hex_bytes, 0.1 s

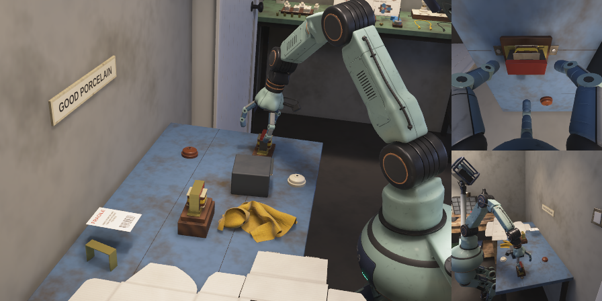R 141 755 1606, -22 97 5, -68 -12 -73, 100, tips 0 -58 146, 51 30 147, -50 29 147. Base. Camera 1642, 2 46 89, 100 -3 0

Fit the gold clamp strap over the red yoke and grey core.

7FD8D177D7F18087AF472800800800800800800800800800800800800
